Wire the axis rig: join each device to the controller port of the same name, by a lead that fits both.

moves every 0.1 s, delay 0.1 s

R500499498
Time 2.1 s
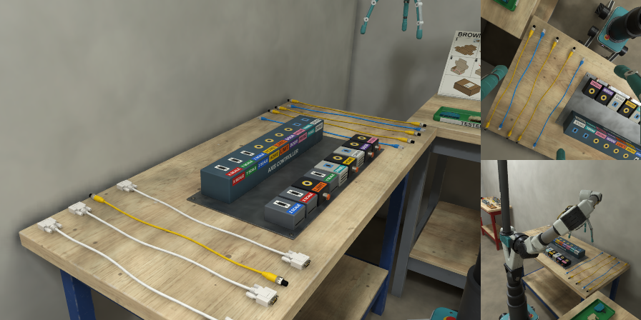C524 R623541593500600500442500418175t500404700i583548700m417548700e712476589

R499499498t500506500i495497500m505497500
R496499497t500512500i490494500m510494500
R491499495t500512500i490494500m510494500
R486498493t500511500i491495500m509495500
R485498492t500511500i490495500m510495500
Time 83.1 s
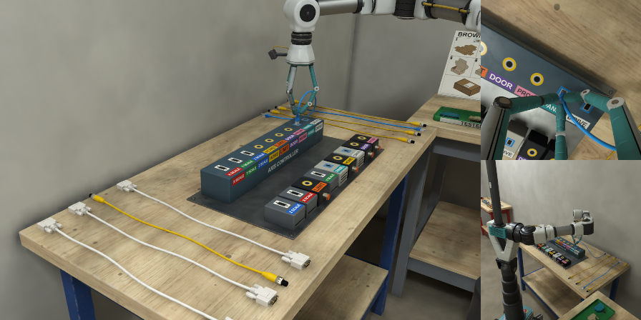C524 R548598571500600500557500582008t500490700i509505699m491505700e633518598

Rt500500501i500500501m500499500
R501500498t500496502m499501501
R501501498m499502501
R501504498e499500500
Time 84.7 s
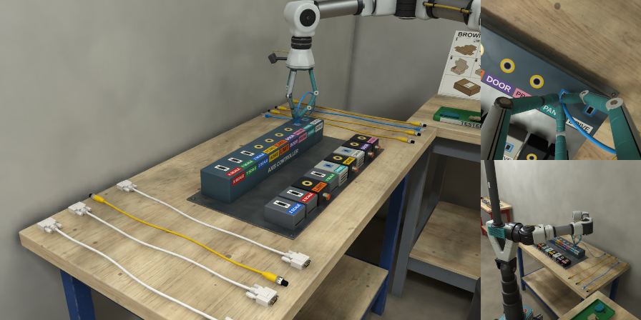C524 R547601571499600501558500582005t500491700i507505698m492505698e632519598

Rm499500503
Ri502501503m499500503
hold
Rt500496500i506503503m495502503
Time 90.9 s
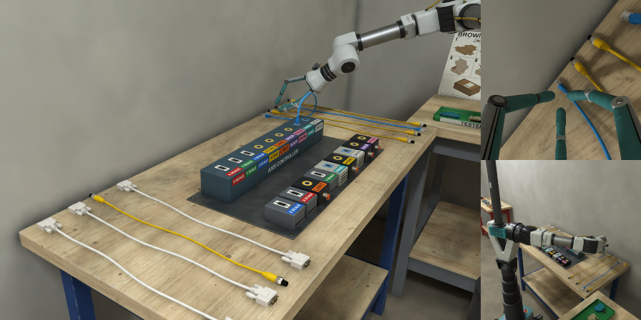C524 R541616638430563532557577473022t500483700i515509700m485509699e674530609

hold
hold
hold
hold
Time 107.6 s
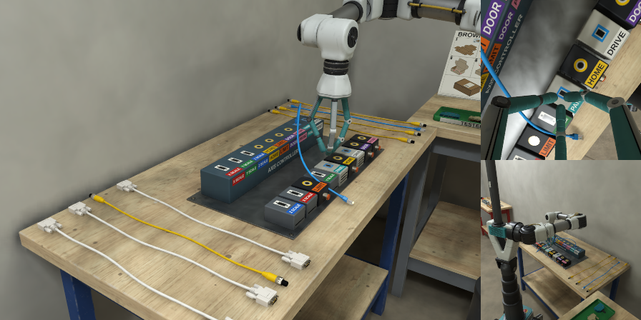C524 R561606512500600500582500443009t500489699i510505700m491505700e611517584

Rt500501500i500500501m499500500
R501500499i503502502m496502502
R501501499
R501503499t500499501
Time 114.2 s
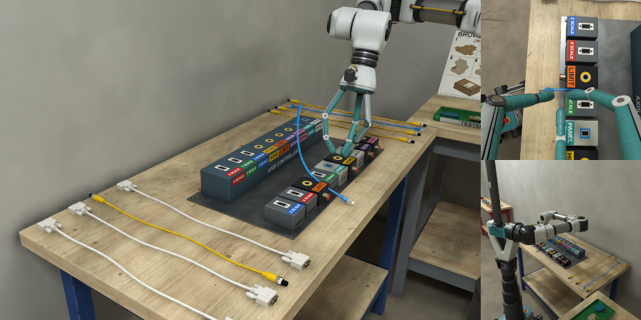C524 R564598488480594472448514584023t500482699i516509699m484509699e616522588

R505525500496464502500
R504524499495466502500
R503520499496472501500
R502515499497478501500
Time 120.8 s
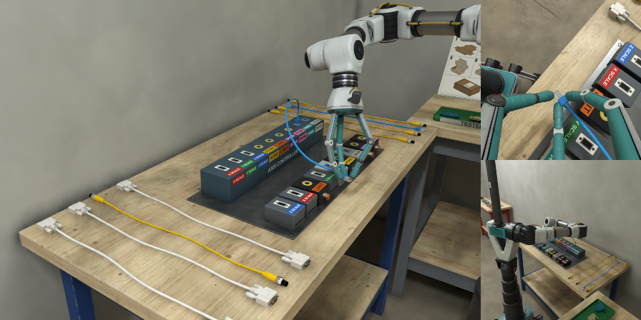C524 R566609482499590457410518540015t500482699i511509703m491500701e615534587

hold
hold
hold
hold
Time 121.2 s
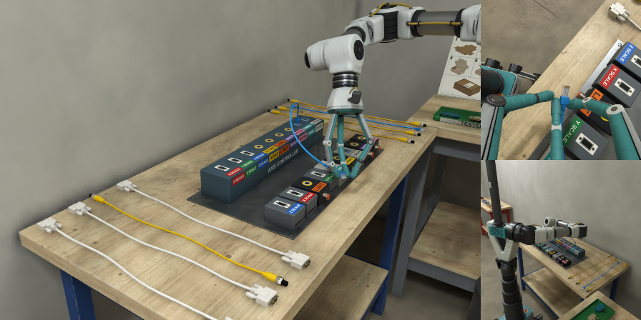C524 R566609482499590457410518540015t500482699i502516700m497493698e615534587

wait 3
B501501499
R502499499 B501502498
R502499500 B501503498
R503499500500499500500 B501503498
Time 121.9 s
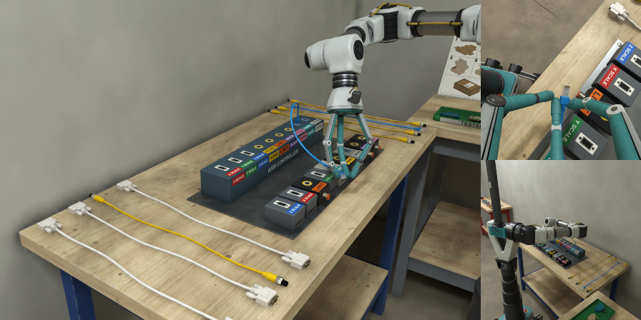C524 R565609482499590457410518540015t500482699i502516700m497493698e615534587

R504498500 B502504498
R504499500 B502504497
R504499501500499500500 B503505496
R505499501 B503506496
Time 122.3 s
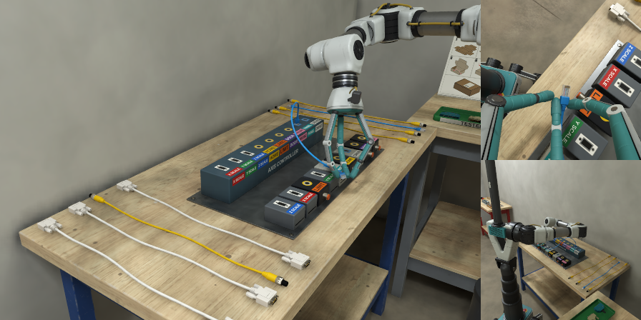C524 R566609482499590457410518540015t500482699i502516700m497493698e615534586

R505499502500499500500 B503506496
R505499501 B503507495
R506499502500498500500 B504507494
R506499502 B504508494
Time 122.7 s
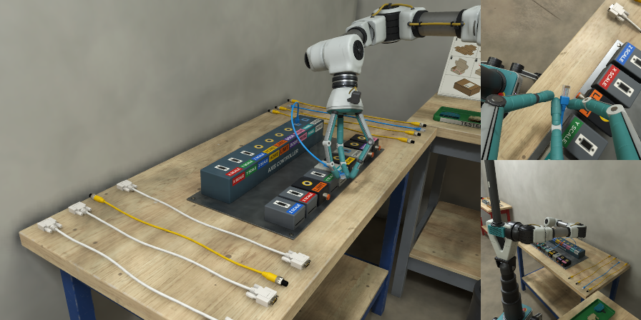C524 R565609482499590457410518541015t500482699i502516700m497493698e616534585

R507499502500498500500 B504508494
R507499503500498500500e507497505 B505509494
R508499503 B505510493
R507499503501498500500 B505510493
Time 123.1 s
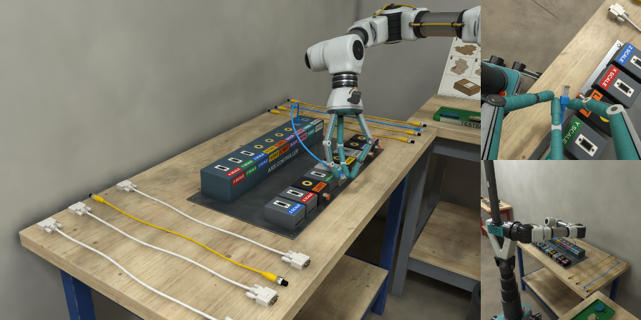C524 R565609482499590457410518540015t500482699i502516700m497493698e617534584

R509499503501498500500 B505511492
R509498503 B506511492
R509499504500498500500 B506511492
R509499504500497500500 B506512491
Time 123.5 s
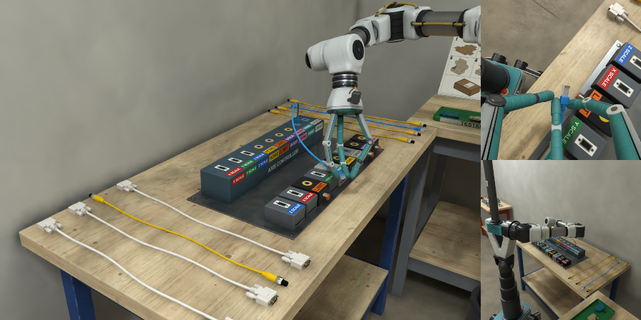C524 R565609481499591458410518541015t500482699i502516700m497493698e619533582

R510499505 B506512491
R510499504500497500500 B507513491
R510499504500497500500 B507513491
R510499504500497500500 B507514490
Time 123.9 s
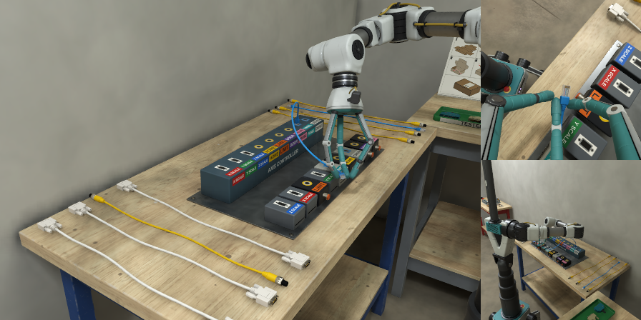C524 R565608481499590457410518541015t500482699i502516700m497493698e621534581

R511499504500497500500 B507514490
R511499505 B507514489
R511499505500497500500 B507514489
R511499506 B508515489
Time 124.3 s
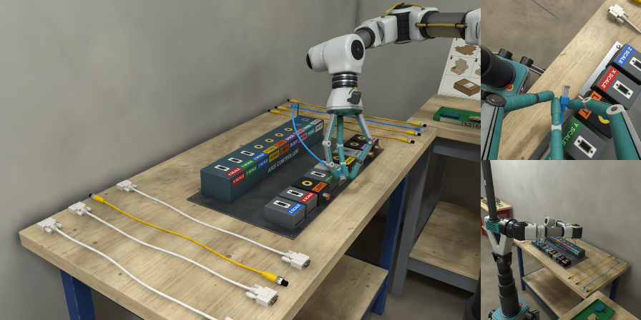C524 R565609481499590457410518540015t500482699i502516700m497493698e623534579

R512499506500497500500 B508515489
R511499506501497500500 B508515489
R512499505501497500500 B508516489
R512499506500497500500 B508516489
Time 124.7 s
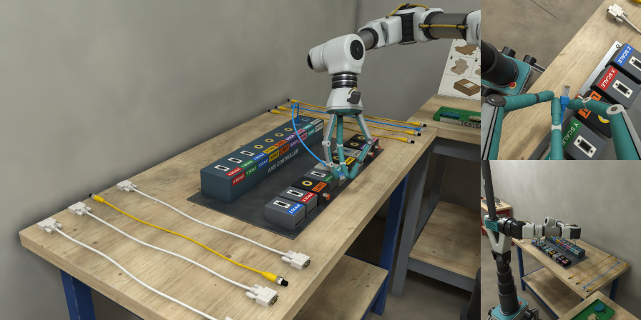C524 R565609481498590457410518541015t500482699i502516700m497493698e626534576

R512499505500497500500 B508516488
R512499505500497499500 B508516488
R512499506500496500500 B508516488
R512499506 B508516489
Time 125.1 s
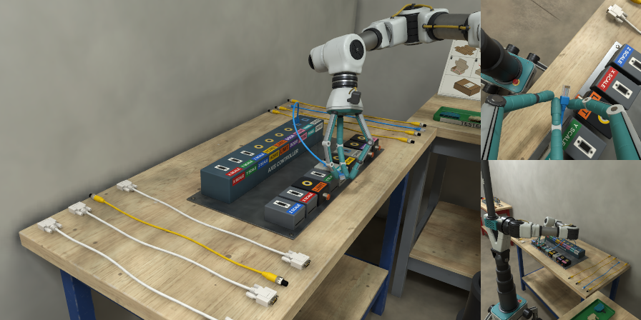C524 R565608481498590457410518541015t500482699i502516700m497493698e629534573

R512499506500496500500 B509516488
R513499506 B509516488
R512499506500497499500 B509516488
R513499506500497500500 B508517488
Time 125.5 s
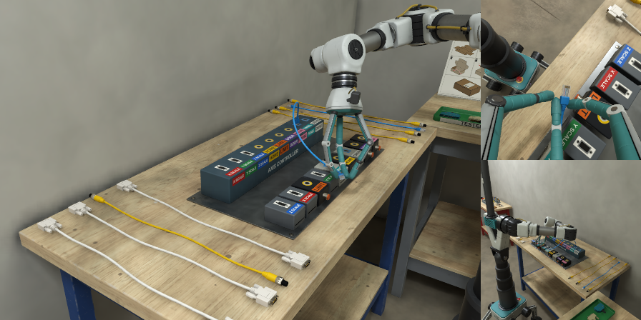C524 R564608481498590457410518541015t500482699i502516700m497493698e632534569

R513499506501496500500 B508517488
R512499506 B508516488
R512499505501497500500 B508516489
R512499506500497500500 B508516489
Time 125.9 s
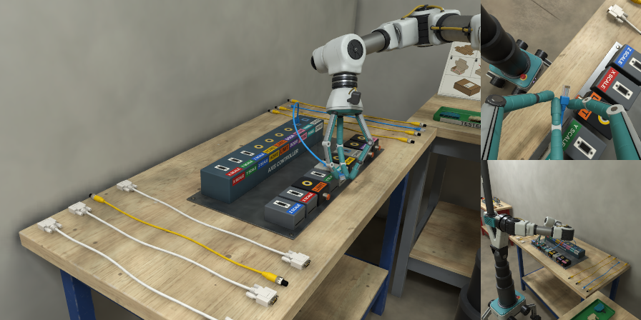C524 R565609480499590457410518541015t500482699i502516700m497493698e635534565

R512499506500497500500 B508516489
R512499506500496500500 B509515488
R511499506 B508515488
R511499506500497500500 B508515489
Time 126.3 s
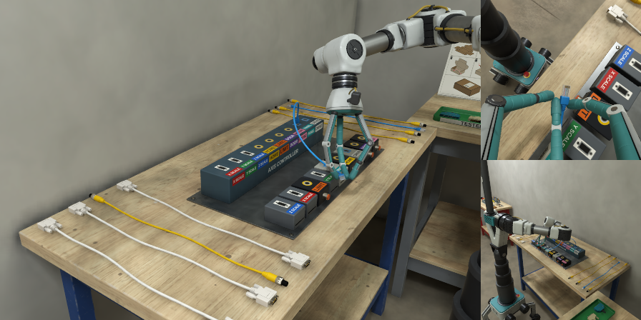C524 R565609480499590457410518541015t500482699i502516700m497493698e638534561

R511499505500497500500 B508515489
R511499505500497500500 B508515489
R511499505500497499500 B507515489
R511499505500497500500 B507515490
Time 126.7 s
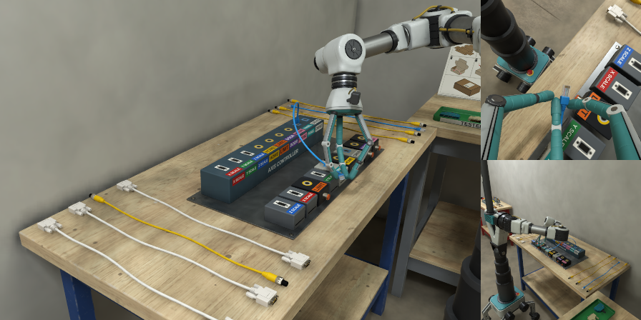C524 R564609480498590457410518541015t500482699i502516700m497493698e641533556

R511499504500497500500 B507514490
R510499505500497500500 B507513490
R510499505 B507513490
R510499505500497500500 B507513491
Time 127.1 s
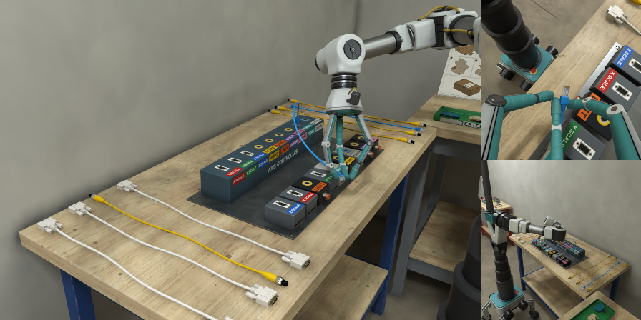C524 R564609480499590457410518540015t500482699i502516700m497493698e644533552

R509499504 B506513491
R509499503501497500500 B506512492
R509499503 B506511492
R509499503501498500500 B506511492
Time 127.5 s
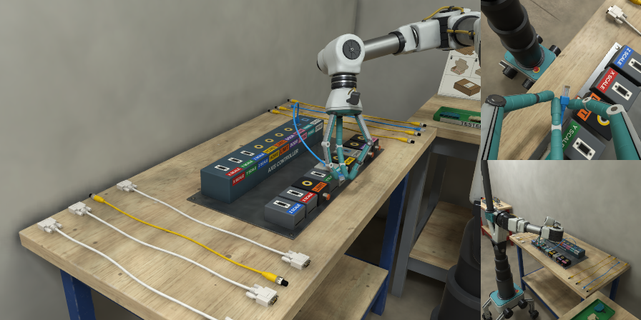C524 R564609480499590457410518540015t500482699i502516700m497493698e645533547

R508499504500498500500 B505511492
R508499504500498500500 B505510492
R507499503500498500500 B505509493
R507499503500498500500 B505509494
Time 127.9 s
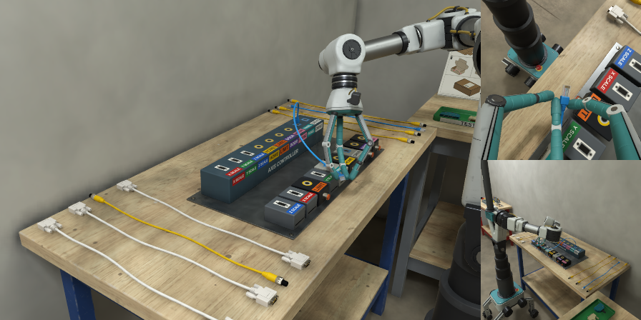C524 R565609480499590457410518540015t500482699i502516700m497493698e647533544

R506499503 B504509494
R506499502500498500500 B504508494
R506499502 B504507494
R505499502 B504507495
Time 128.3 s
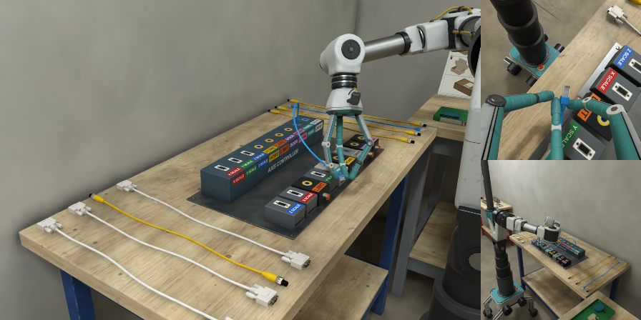C524 R564609480498590457410518540015t500482699i502516700m497493698e648533540

R505499502500499499500 B503506496
R504499501 B502505496
R504499500500499500500 B502505496
R504499501 B502505497
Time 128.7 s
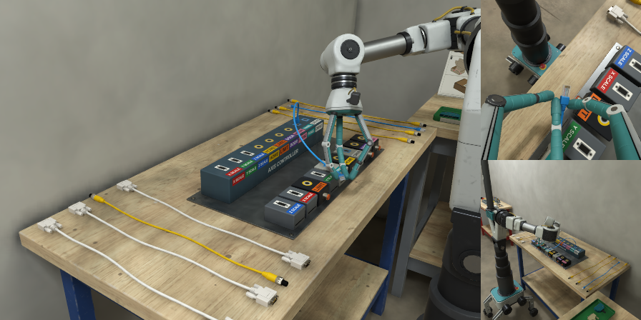C524 R565609480499590457410518540015t500482699i502516700m497493698e649533538

R503499500501499500500 B502504498
R502498500501499500500 B502503498
R502499500 B502502498
R502499500 B501502498
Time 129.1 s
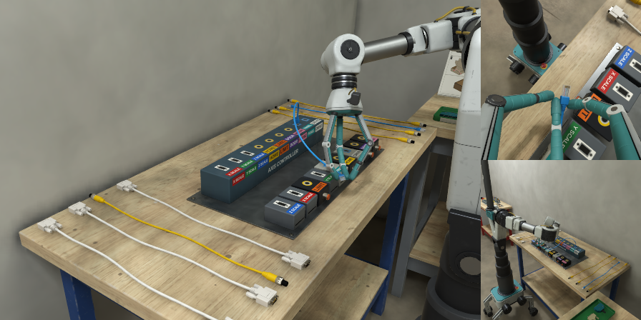C524 R565609480499590457410518540015t500482699i502516700m497493698e649532537

hold
hold
hold
hold
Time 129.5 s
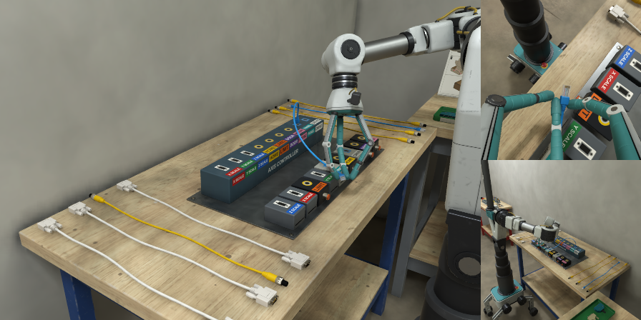C524 R565609480499591458410518540015t500482699i502516700m497493698e650532536

R495497499501501500500
R488494499501503500500
R475490500502506501500
R465486500502508501500
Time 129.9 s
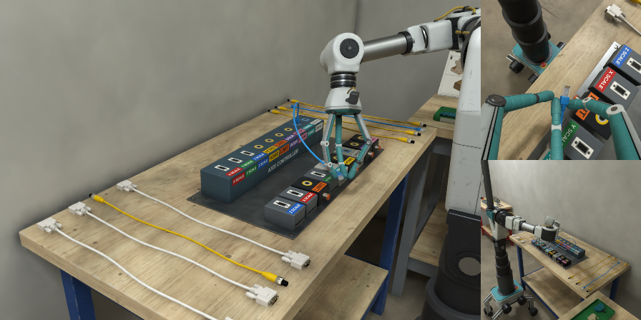C524 R563608480498591458411517542015t500482699i502516700m497493698e649532536

R457483500503510501500
R453481500504511501500
R451481501504512502500
R450481501504512502500
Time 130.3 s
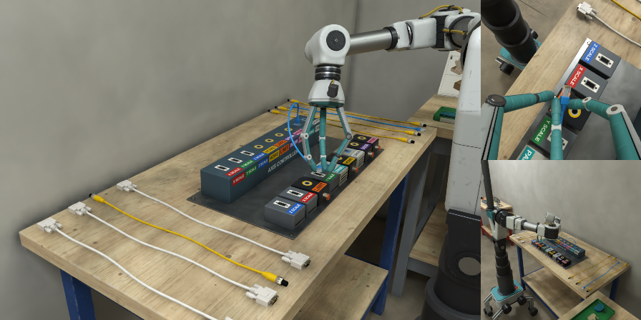C524 R551604481494592461415516550015t500482699i502516700m497493698e639532538

R450483503504513502500e464492503
R451486505504513501500
R451490510504513501500
R451493513504513501500
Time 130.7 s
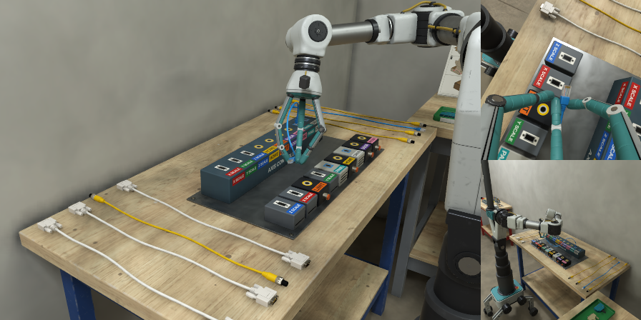C524 R534599483487593467423512563015t500482699i502516700m497493698e627530540

R451495516504513501500
R452497518504513501500
R452498518504513501500e469495497
R452498519505513501500
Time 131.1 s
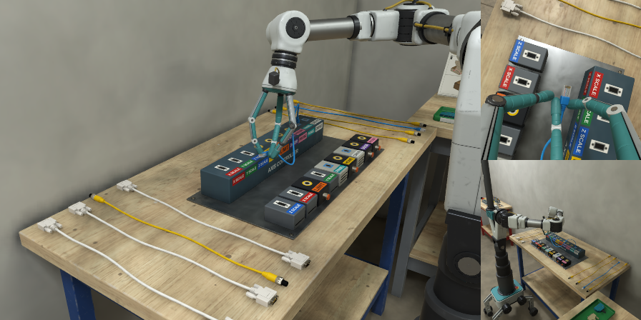C524 R518598489483594472433509573015t500482699i502516700m497493698e615529539

R451498518505513501500
R451498518505512501500
R452500519504512501500
R454502520504512501500
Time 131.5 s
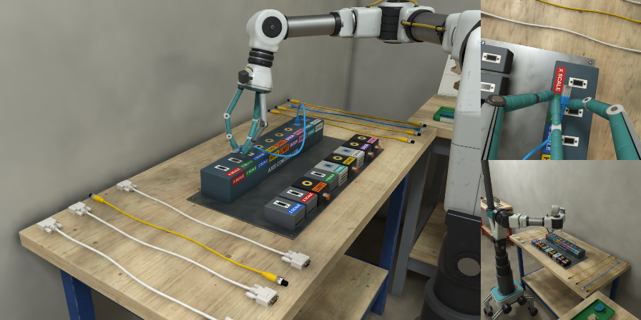C524 R502598495479596479443505582015t500482699i502516700m497493698e604527538

R457509522504512500500
R460515523504512500500
R462521525504512500500
R464524526504511500500
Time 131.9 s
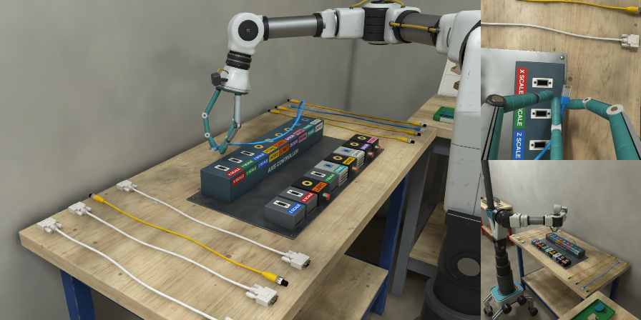C524 R488601503477596485454503589015t500482699i502516700m497493698e593528535

R466526526504511500500e472508488
R468527524504510500500
R471528521504509500500
R475528517503508500500
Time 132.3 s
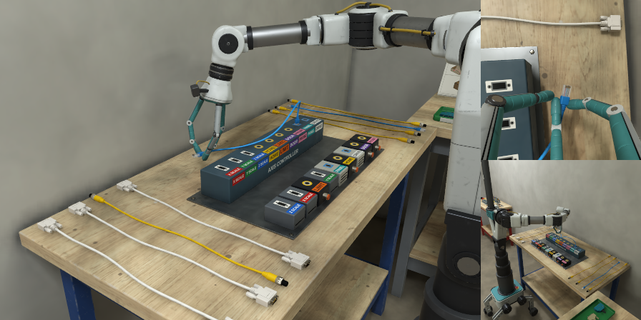C524 R479608511477597491463500593015t500482699i502516700m497493698e584530531

R480529513503507500500
R484529510502506500500
R489525507502504501500
R493521504
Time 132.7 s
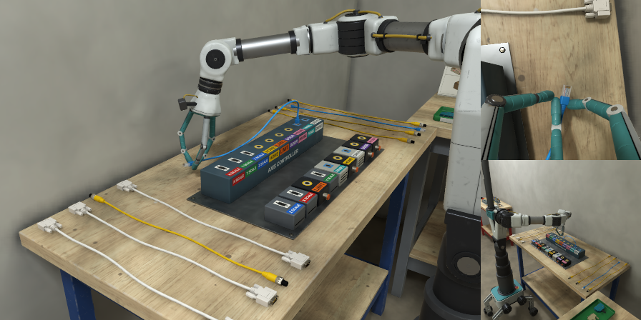C524 R471619517477597495472498596015t500482699i502516700m497493698e577534527

R497515502
R499510500
hold
hold
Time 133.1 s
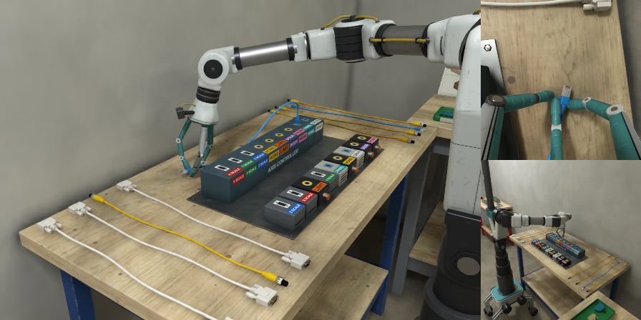C524 R470624518476597496473497596015t500482699i502516700m497493698e575537526

hold
hold
Ri493493497m503504500
Ri498498499m501501500
Rt500499500i501500500m499500500
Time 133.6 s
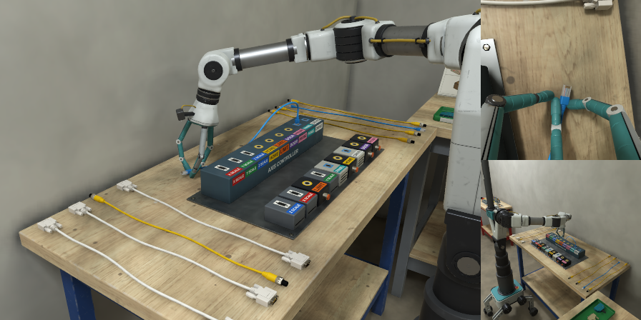C524 R470624518476597496473497596015t500482699i502516700m497493698e575537526

Rt500498500i501501500m499501500
Rt500498500i502501500m498502500
Rt500497500i502501500m498502500
Rt500495500i506501500m495505501
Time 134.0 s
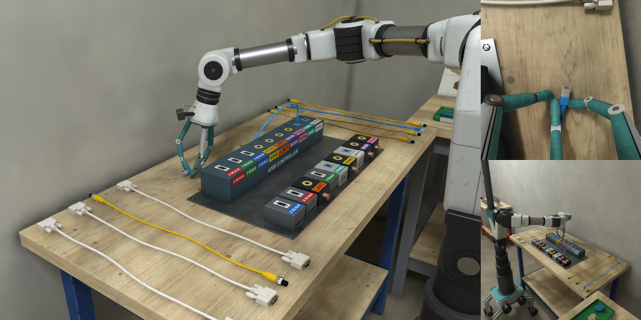C524 R470624518476597496473497596018t500479700i504517701m495494698e575537526

Rt500497500i510497499m491511501
Rt500501500i509494499m491512501
Rt500504500i506494500m494509501
Rt500504500i502496500
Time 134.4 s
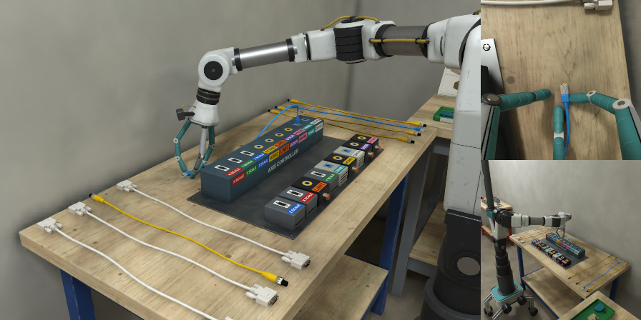C524 R470624518476597496473497596025t500477700i514513700m486505699e575537526

Rt500504500i501497500m499502500
hold
Rm500501500
hold
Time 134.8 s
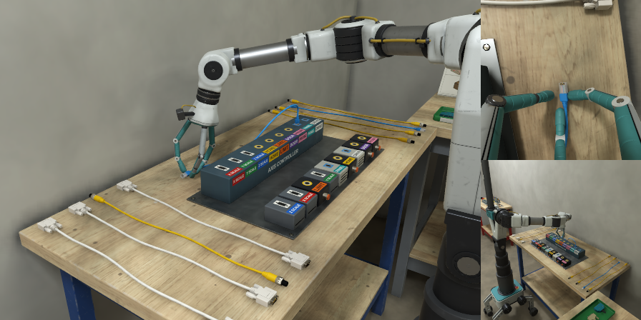C524 R470624518476597496473497596023t500482699i516510700m484508699e575537526

hold
hold
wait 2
R500495499
R500491499500501499500
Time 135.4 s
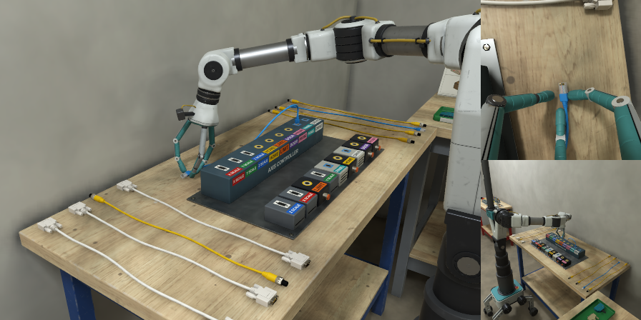C524 R470624518476597496473497596023t500482699i516510700m484508700e575537526

R500484499
R501479499499503499500
R502478499495508497500
R503480501492515496500
